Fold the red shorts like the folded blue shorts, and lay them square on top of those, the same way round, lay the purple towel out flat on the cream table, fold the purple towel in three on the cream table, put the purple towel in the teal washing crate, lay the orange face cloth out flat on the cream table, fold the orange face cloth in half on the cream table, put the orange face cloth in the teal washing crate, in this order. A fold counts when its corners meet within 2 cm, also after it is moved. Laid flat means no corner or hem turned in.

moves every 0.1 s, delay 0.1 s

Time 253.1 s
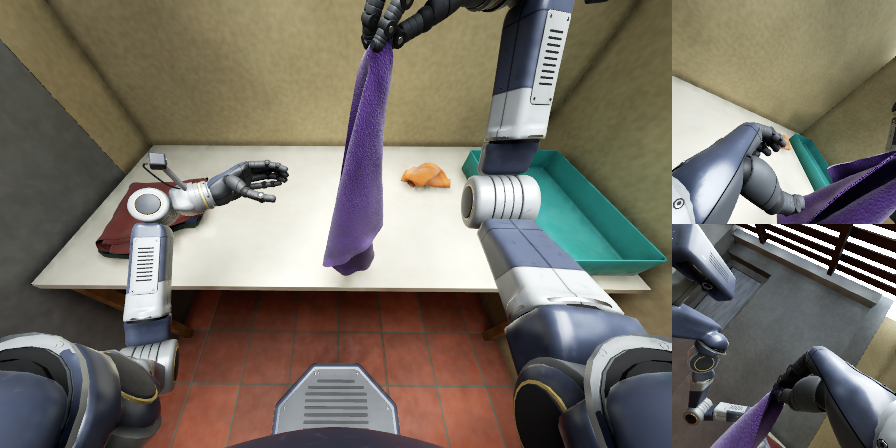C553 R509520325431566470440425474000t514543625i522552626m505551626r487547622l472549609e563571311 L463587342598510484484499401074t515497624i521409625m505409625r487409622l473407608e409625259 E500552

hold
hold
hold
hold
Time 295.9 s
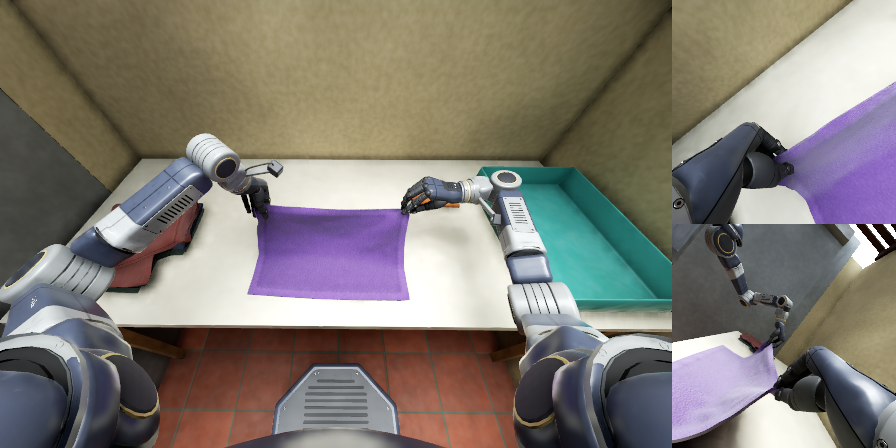C553 R547621350432573503427432503000t514543625i522552626m505551627r487547622l472549609e590610277 L447622350505597476498476403000t517455624i522444627m502452625r487453621l473451609e387587285 E500552

R501500485 L501500484 B514501501
R501499484 L501500484 B515501501
R501499483 L501499484e495499494 B516501500
R501499483 L501499484 B516501500
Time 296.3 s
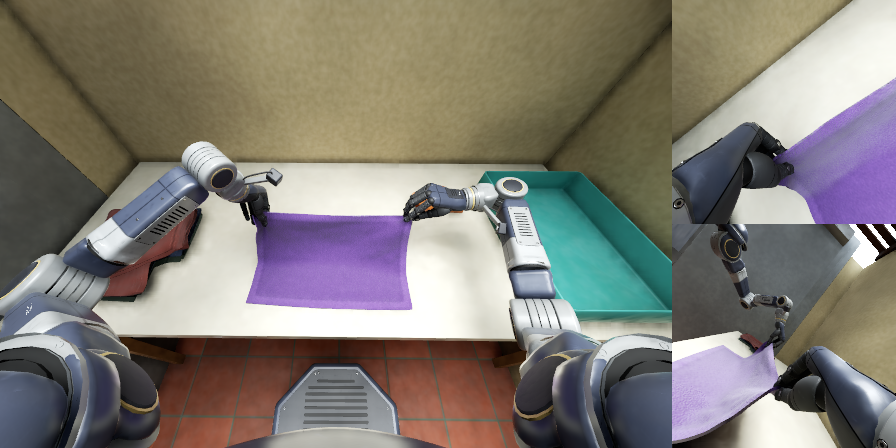C553 R547621343432573503427432503000t514543625i522552626m505551627r487547622l472549609e590614271 L447623343505597476498476403000t517455624i522444627m502452625r487453621l473451609e385588282 E500552

R501499484 L501499484 B515501500
R501499484e502505488 L501500484 B515501500
R501499485 L501499484 B514501500
R501500486 L501499486 B513501500
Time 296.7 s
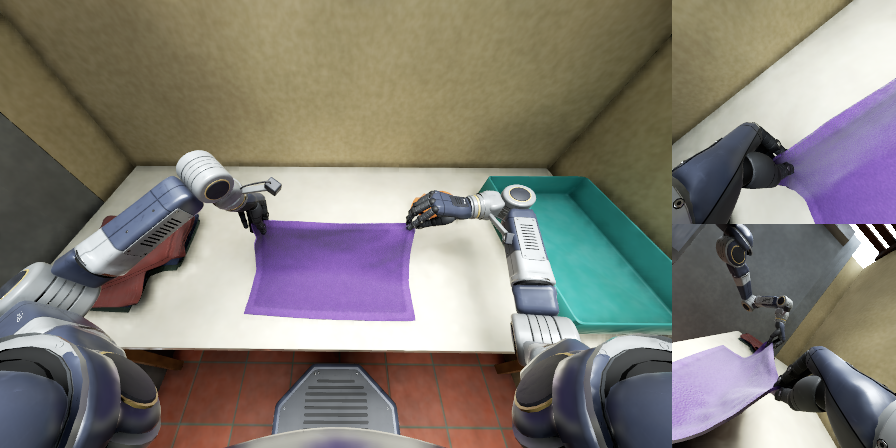C553 R547621336432574503427432503000t514543625i522552626m505551627r487547622l472549609e590617265 L448622336505597476498476403000t517455624i522444627m502452625r487453621l473451609e384589278 E500552

R501500487 L501500487 B512501500
R501499488 L500500488 B511501500
R501499489 L500499490 B509501500
R500499491 L501499491 B508501500
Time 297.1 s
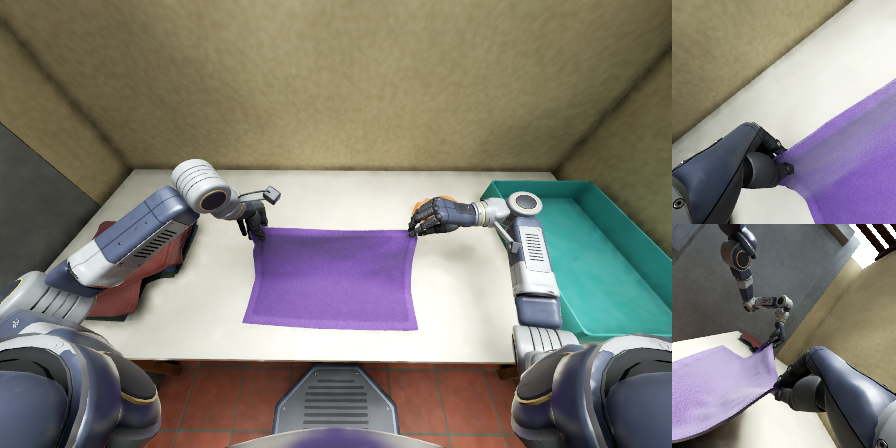C553 R548621331432573503427432503000t514543625i522552626m505551627r487547622l472549609e589620260 L448623331505597476499476403000t517455624i522444627m502452625r487453621l473451609e383590275 E500552

R500499493 L501499493 B506500500
R501500495 L500499495 B504500500
R501500497 B502500500
hold
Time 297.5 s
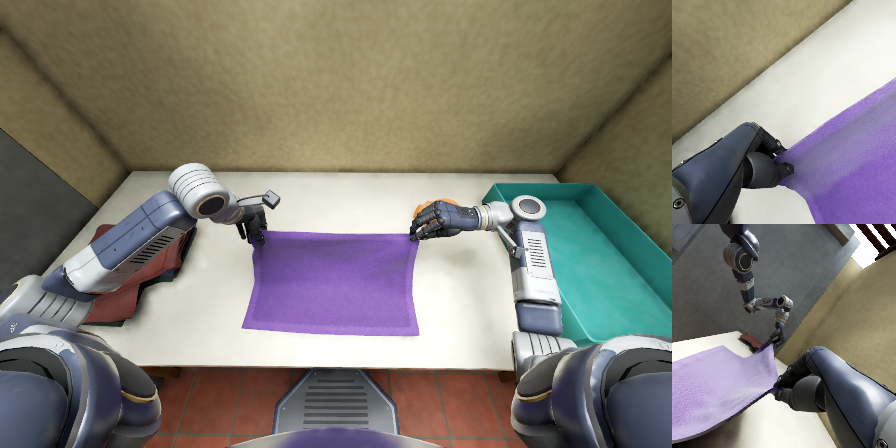C553 R548621329432573502427432503000t514543625i522552626m505551627r487547622l472549609e588620258 L448622329505597476498476403000t517455624i522444627m502452625r487453621l473451609e382591274 E500552

hold
hold
hold
hold
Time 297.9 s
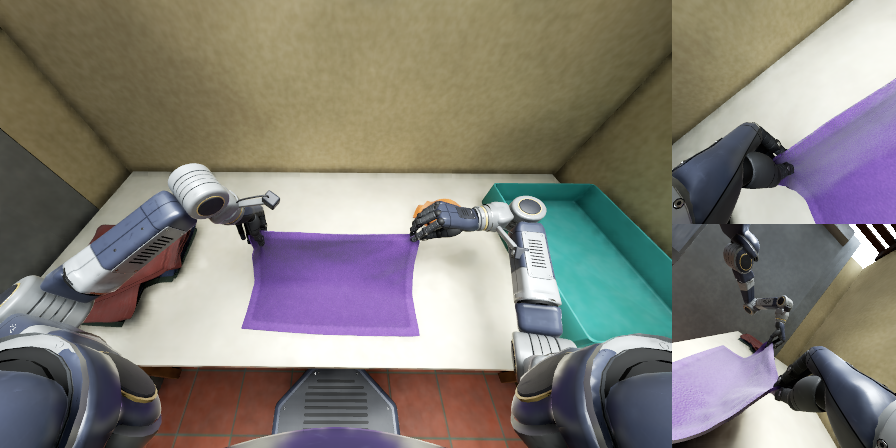C553 R548621329432573502427432503000t514543625i522552626m505551627r487547622l472549609e588620258 L448622329505597476498476403000t517455624i522444627m502452625r487453621l473451609e382591274 E500552

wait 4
R500501500 L500501500
R500503501500501500500 L500503501499500500500
R500504503 L500505503
R500506504500502500500 L500506504498500501500
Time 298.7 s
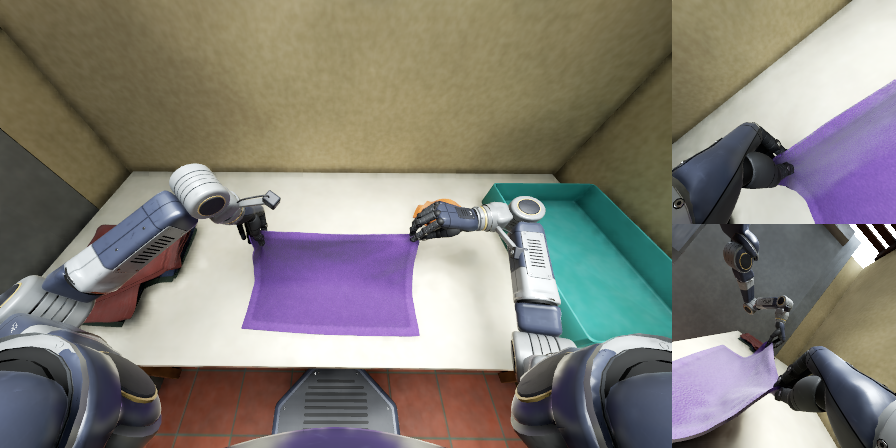C553 R548622329432573503427432504000t514543625i522552626m505551627r487547622l472549609e588620259 L448623330505597475498475403000t517455624i522444627m502452625r487453621l473451609e383591275 E500552

R500508505500502501500 L500508505498500501500
R500510506500502501500 L500509506498500500500
R500512507501503500500 L500511508497500500500
R501513508501503500500 L500512509497501501500
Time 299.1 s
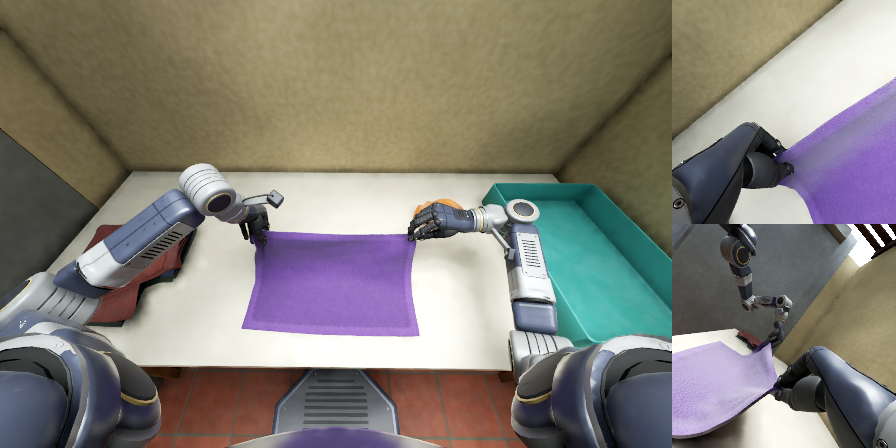C553 R548627333432573505427431506000t514543625i522552626m505551626r487547622l472549609e587621259 L448628333504595471499471404000t517455624i522444627m502452625r487453621l473451609e385592277 E500552

R501513509500503501500 L500513510497501501500
R500513509500503501500 L500513510496500501500
R500514508500503501500 L500513509496500501500
R500514508500503500500 L500513509497500501500
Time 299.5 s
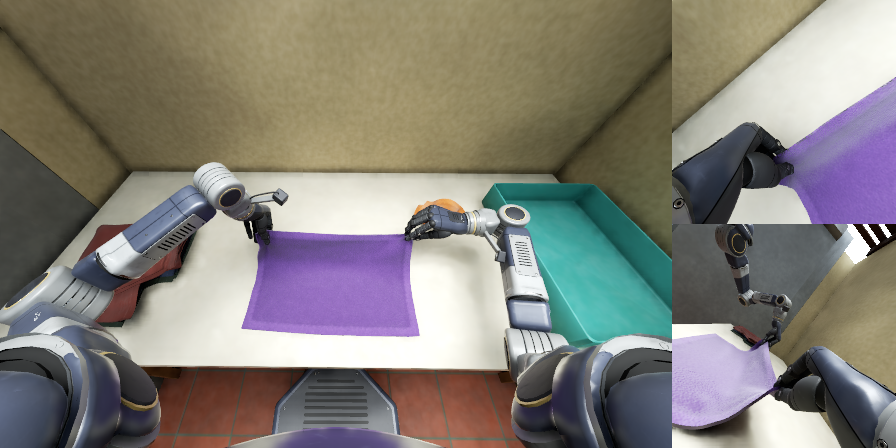C553 R548632337431572508429430509000t515543625i522552626m505551627r487547622l472549609e586621261 L449633337502594466498466406000t517455624i522444627m502452625r487453621l473451609e387593281 E500552

R500513509501504500500 L500513510497500500500
R501513509501504501500 L500513510497500500500e506498509
R501514509500503501500 L500513509497500501500
R500514509500503500500 L500513509497500501500
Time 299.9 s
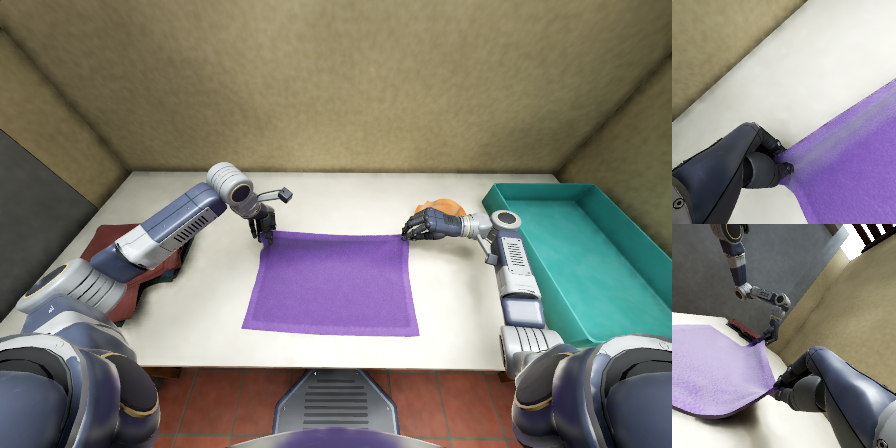C553 R548639341430571512430429512000t515543625i522552626m505551627r487547622l472549609e585621263 L449640341502592461498461408000t517455624i522444627m502452625r487453621l473451609e390593284 E500552

R500513508500503500500 L500513510497501501500
R500513508500503501500 L500513510497501501500
R501512508501503501500 L500512508497500501500
R500510507501503500500 L500510507497500500500i496528487
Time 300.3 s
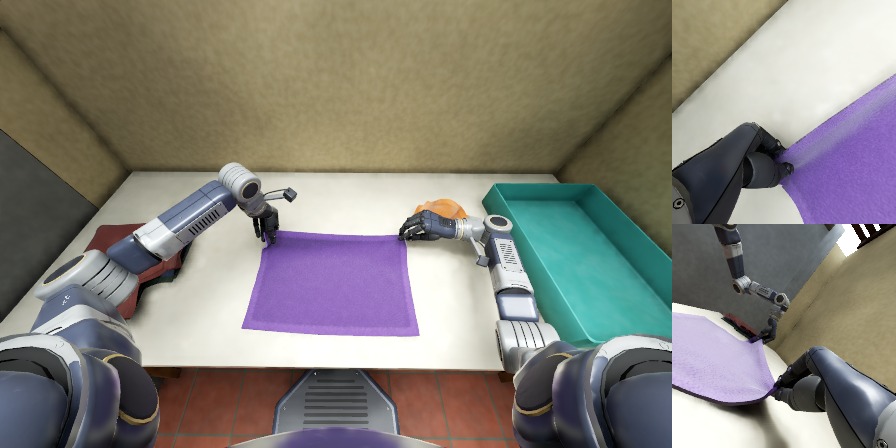C553 R549646346430570515432429515000t515543625i522552626m505551627r487547622l472549609e584621265 L449646346500589455499455411000t517454624i522444627m502452625r487453621l473451609e394593288 E500552

R500508505 L500508506498500500500
R500507504500502500500 L500506504499500500500
R500504503 L500504503499500501500
R500503501 L500503502
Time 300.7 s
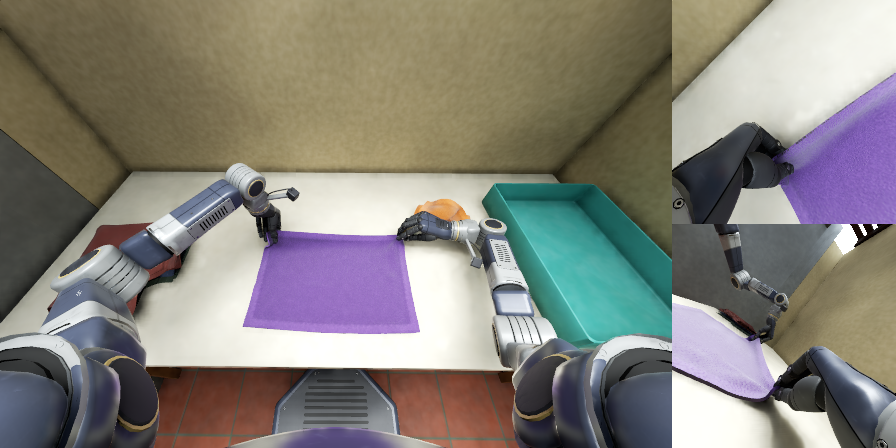C553 R549649348431570517432429516000t515543625i522552626m505551627r487547622l472549609e583620267 L449650349499588452499452412000t517455624i522444627m502452625r487453621l473451609e397594290 E500552

R501501500 L499501501500500500500
hold
hold
hold
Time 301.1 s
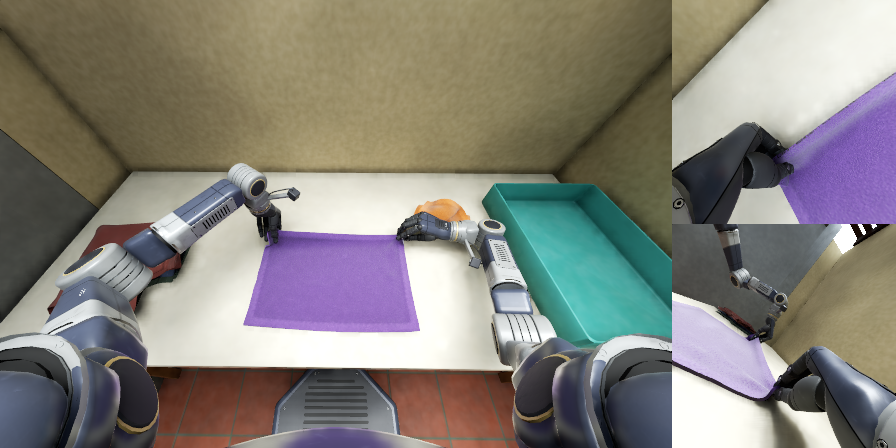C553 R549650349431570517432429516000t515543625i522552626m505551627r487547622l472549609e583620268 L449650349499588452499452412000t517455624i522444627m502452625r487453621l473451609e397594290 E500552

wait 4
Rt506539479i497477489m500488493r500501500l500501500 Lt503465480i496527488m503509495r500499500l499499500
Rt503523489i498489495m500497496r499508501l499507501 Lt501480490i498515494m502501498r500492501l498493501
Rt501496498i499507499m500511499r500513501l498519501 Lt499506499i498497498m501487500r500487501l498484501
Rt501480500i499516499m501520501r500524502l499520501 Lt497521500i498488498m500481500r499479500l500480500
Rt501478500i499515499m501517500r500517500l501513499 Lt497525501i498485499m500482500r500484500
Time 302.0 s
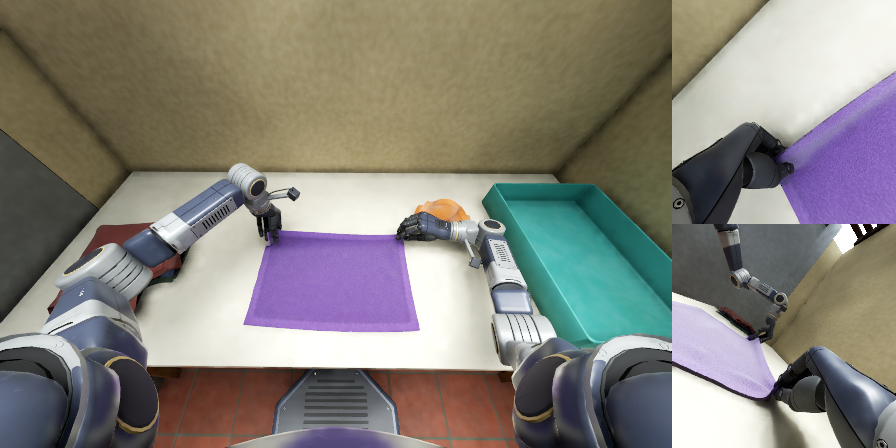C553 R549650349431570517432429516000t513543624i522557626m504557625r487557623l471560611e583620267 L449650349499588452499452412000t518455623i522440627m504447624r487444622l471440610e397594290 E500552

Rt502478500i499514499m501513499r500510499l501506499 Lt498522500i499488498m501483500r501489499
Rt500493500i500509499m501507498l501504499 Lt500508500i499492498m501488499l501496499
Rt500499500i500507499m500504499 Lt500501500m501491500
Ri500503499 Lt500498500i499499499
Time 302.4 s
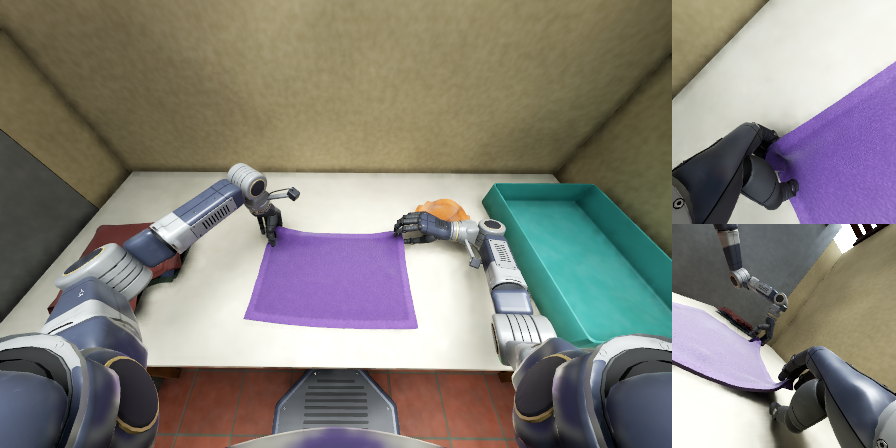C553 R549649349431570517432429516036t515523624i521573625m505574625r487570622l472571610e583620267 L449650349499588452499452412038t515479624i521425624m504427624r488430621l472429609e397594290 E500552

Rt500501500i500501500m500499500 Lt500498500i499502500m500497501
Ri500499500m500497500 L500499500i499504500m500499501
Ri500496501m500496500 L500498500i500506500m500500501
R500498499i500495501m500496501 Li500506500m500501501
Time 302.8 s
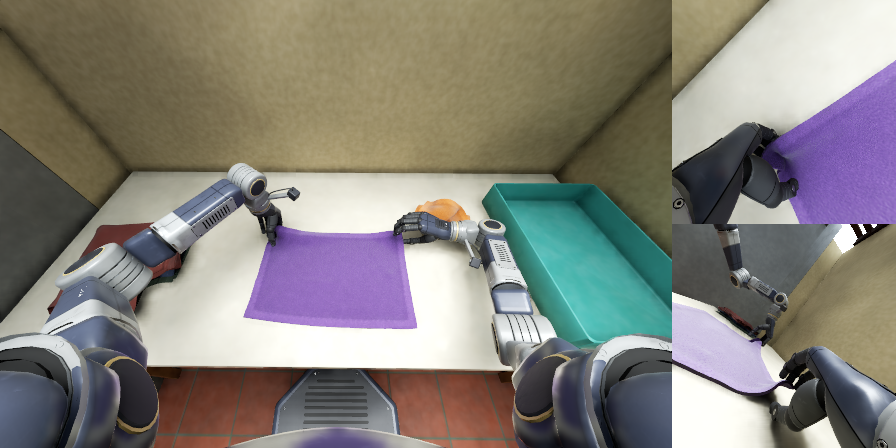C553 R549650349431570517432429517035t515524624i521574624m504572625r487570622l472572609e583620267 L449650349499588452499452412036t515477624i521426624m504426624r488429621l472428609e397594290 E500552

L500498499i500506500m500501501
Li500504501m500502501
Li500502501m500503500
L500499500i500499501m500503500
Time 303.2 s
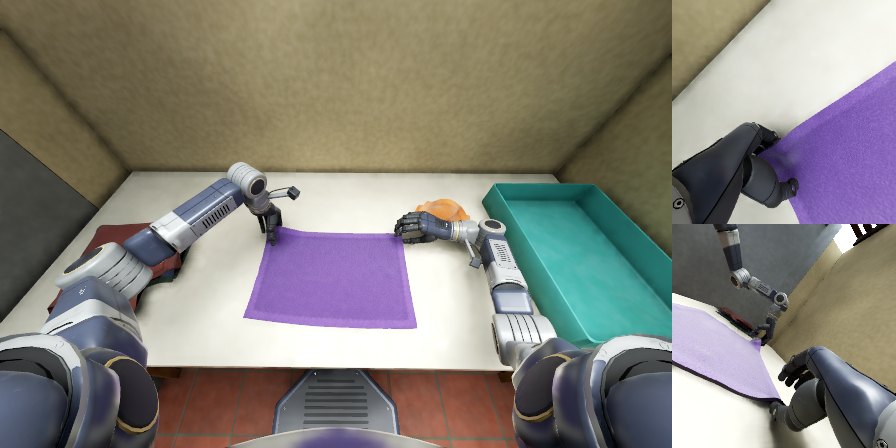C553 R549649349431570517432429517032t515524624i521570625m504570625r487570622l472572609e583620267 L449649349499588452499452412032t515477624i521432625m504428626r488429621l472428609e397594291 E500552

hold
hold
hold
R503499499 L500499501
R506498499e506495503 L499498504
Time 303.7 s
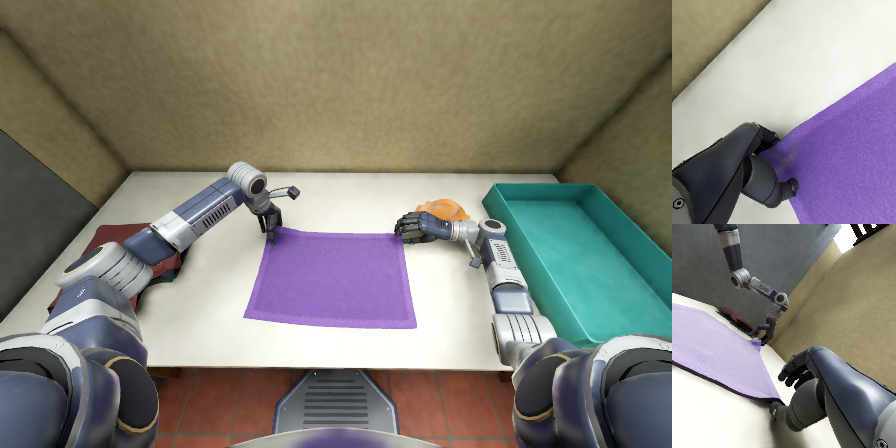C553 R550649349431570517432429516032t515524624i521570625m504570625r487570622l472572609e583620268 L449649350499588452499452412032t515477624i521430626m504430625r488429621l472428609e397593291 E500552

R510498499 L499497507
R512498498 L499497509
R513496497 L498495510
R513495496 L498492510
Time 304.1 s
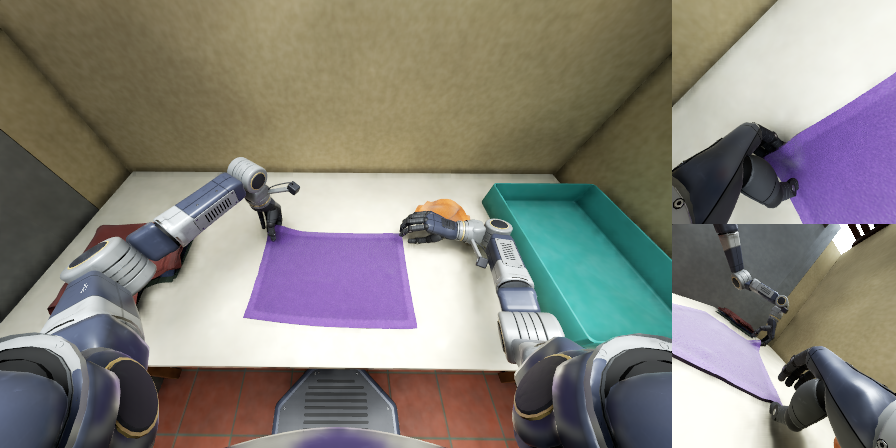C553 R555648348431570517432429517032t515524624i521570625m504570625r487570622l472572609e586618268 L448648354499588452499452412032t515477624i521430626m504430625r488429621l472428609e399592293 E500552

R510492495500500499500 L497490508502502500500
R507489494499500497500 L496488505504504500500
R505485492499500497500 L495485504506505499500e493492499
R504482491499500497500 L495483503506506499500
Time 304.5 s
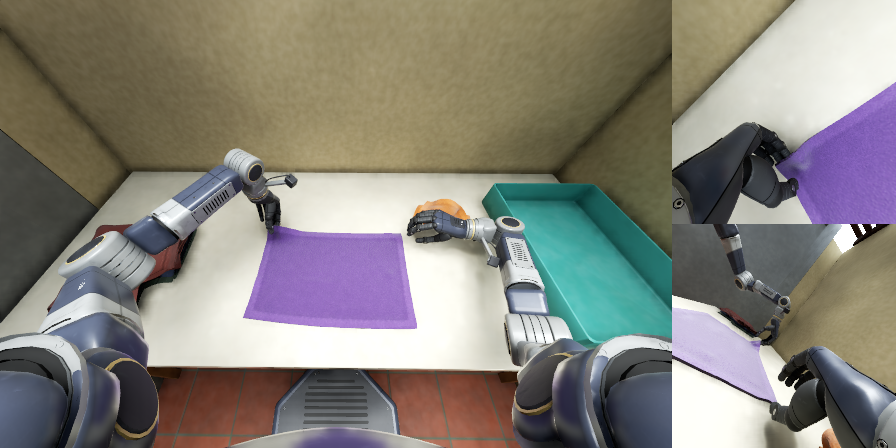C553 R559644346433572517430431517032t515524624i521570625m504570625r487570622l472572609e588618265 L447643358497590457494457410032t515477624i521430626m504430625r488429621l472428609e398589294 E500552

R503480491499500497500 L495483502505505500500
R502480492499500497500 L496483501505504500500
R501483493500500497500 L496485500504504500500
R500485493500499498500 L496487499503503499500
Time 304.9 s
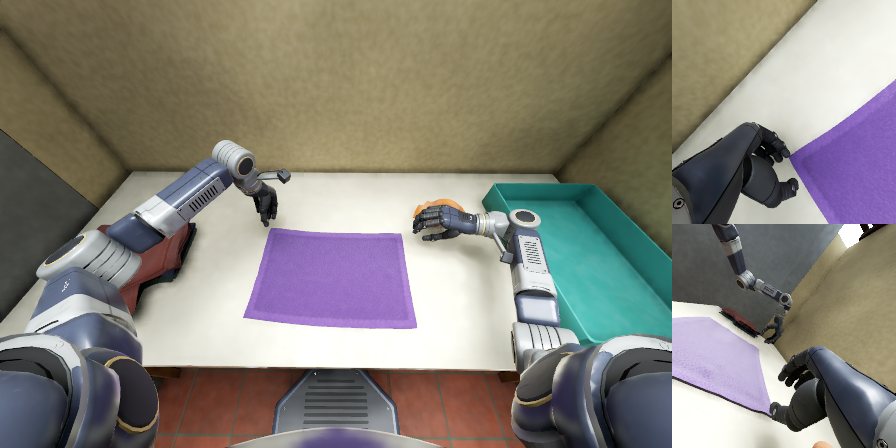C553 R560636343437576516426435518032t515524624i521570625m504570625r487570622l472572609e589619261 L445636359495593464487464408032t515477624i521430626m504430625r488429621l472428609e394587292 E500552

R500488494e505498497 L497490499502502499500
R500491496500500499500 L498493499501502500500
R500495498 L499496499
hold
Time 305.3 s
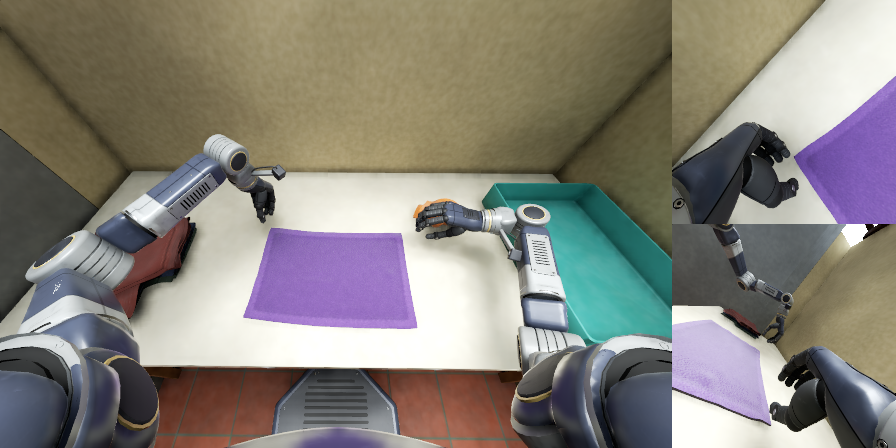C553 R560632341438577515425436518032t515524624i521570625m504570625r487570622l472572609e591618260 L444632359494594466484466407032t515477624i521430626m504430625r488429621l472428609e393586292 E500552

R499499499 L500499499
hold
Rt500498500i500501500m500502500r501502500l500502500 Lt500501500i500498500m500499500r500498500l500498500
R495498496 L499499499501501499500
R490497493500500499500 L499500499501503499500
R484497490500500497500 L499500498501505499500
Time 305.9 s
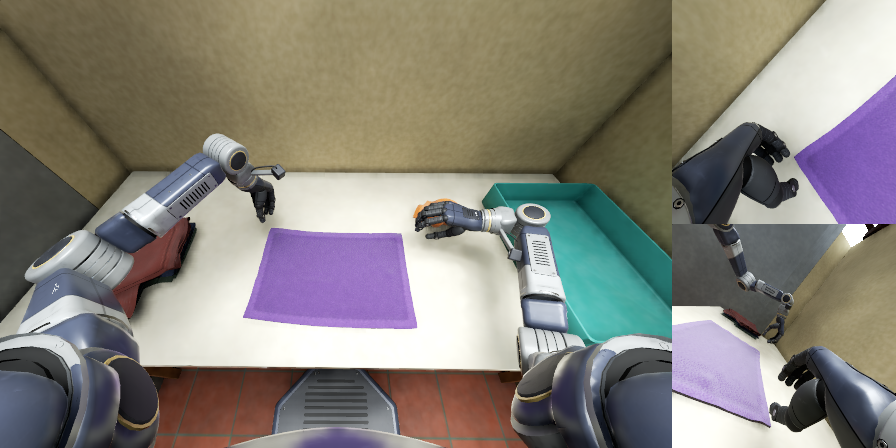C553 R558632340438577515425436518034t515522624i521571625m504571626r488572622l472574609e589619259 L444632359495594467483466407034t515477624i521429626m504429626r488428621l472426609e393586291 E500552

R479496487499499497500 L499499498502506499500
R474495484499499496500 L499499499502508498500
R470495482499499495500 L499499499502510497500
R464495479499499494500e488510486 L498500498502511497500e496501495
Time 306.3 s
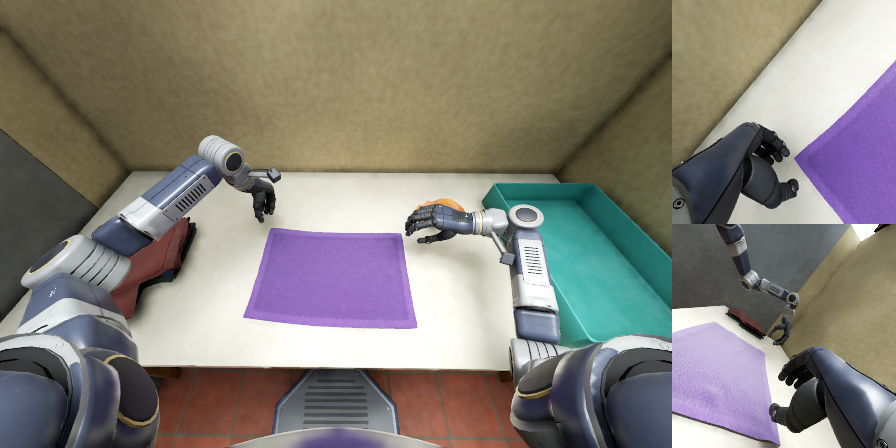C553 R547630334443581513421442518035t515522624i521571625m504572626r488572622l472574609e585624253 L444632359493595470470469410034t515477624i521428626m504429626r488428621l472426609e392587289 E500552

R460495477499499494500 L498500498503512497500
R459496476499499494500 L499499499503513496500
R459496477499498494500 L499499499503513496500
R459496479499498493500 L499500499503513497500
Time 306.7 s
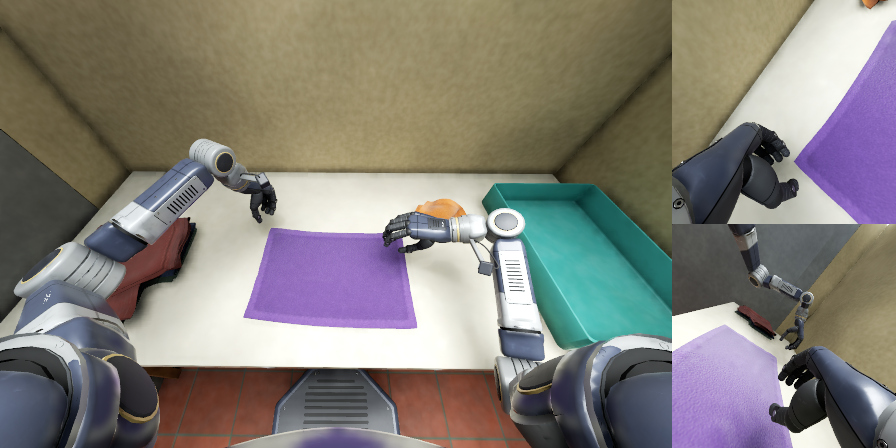C553 R529628324451587511415450518035t515522624i521571625m504572626r488572622l472574609e578629248 L443632359493597476451475416034t515477624i521428626m504429626r488428621l472426609e390589287 E500552

R460497480499499493500 L500500498503513497500
R460498480499499494500e491503498 L500499498502513497500
R460498481499498494500e495501502 L499499498502513497500
R461499482500498494500e496501507 L500499499503513496500
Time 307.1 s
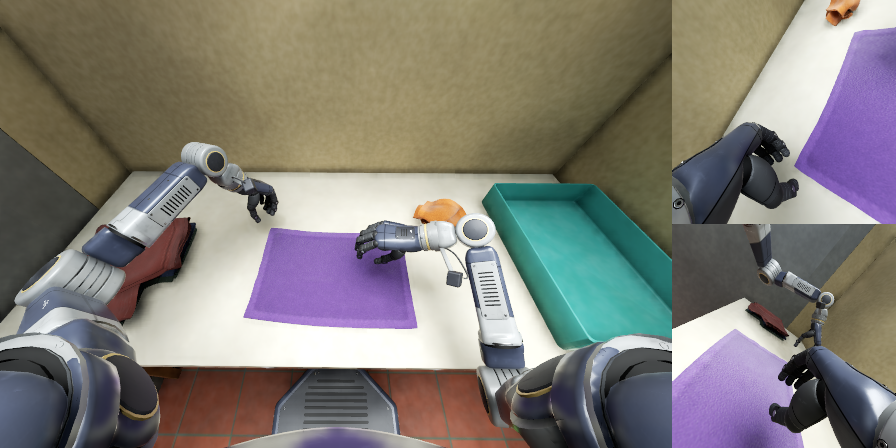C553 R513628317460591509411459517035t515522624i521571625m504572626r488572622l472574609e573631248 L443633359493598480436480426034t515477624i521428626m504429626r488428621l472426609e390591285 E500552

R462499483500499494500e498500511 L500500499503513496500
R462499485499499494500e500497518 L500500498503513497500
R462499486499499493500e500494524 L500499498503513497500
R462500487499499493500e499492528 L500500499503513497500
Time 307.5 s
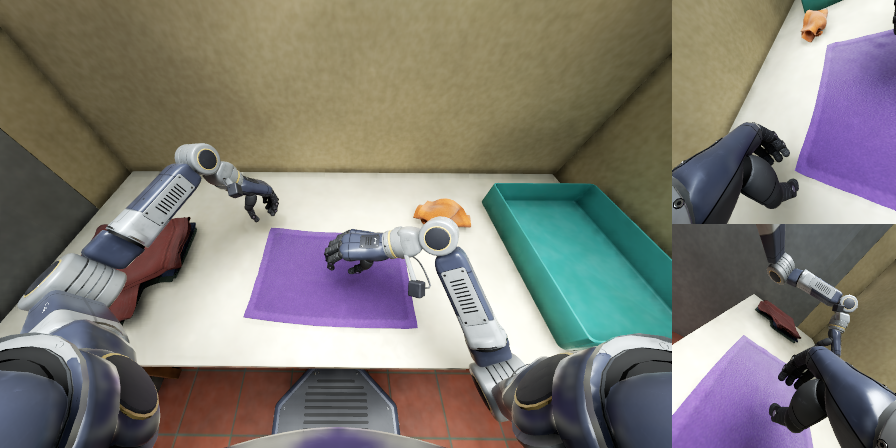C553 R494628309471595506406470515035t515522624i521571625m504572626r488572622l472574609e573629255 L443633359495599486420488442034t515477624i521428626m504429626r488428621l472426609e390592284 E500552

R463501487499499494500e496491531 L501501499503513497500
R463503488499499494500 L501502498502513496500
R464505489499499494500 L501504498502513496500
R464507489500499494500 L501506498503513497500
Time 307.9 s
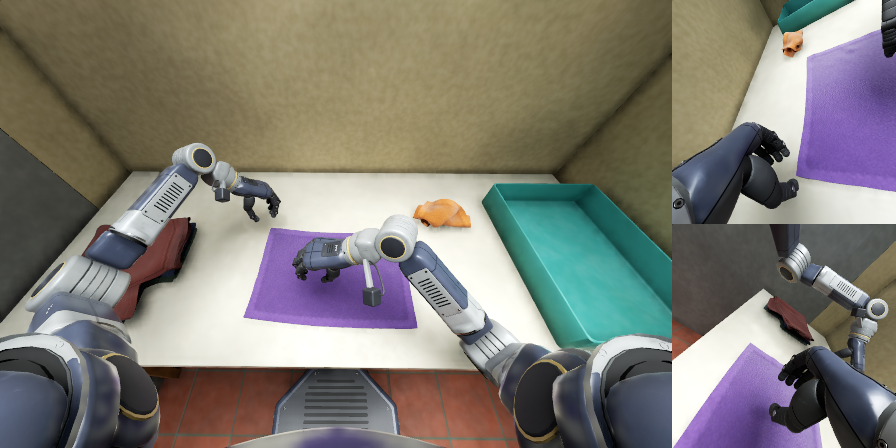C553 R479629305480598504403479514035t515522624i521571625m504572626r488572622l472574609e570625270 L443634359498599490410494457034t515478624i521428626m504429626r488428621l472426609e392594285 E500552

R464510489500499494500 L502507498503513497500
R464512489499499494500 L503508498503513497500
R465513490499498494500 L503509498503513497500
R466514491499498494500 L502510498503513497500e505500506
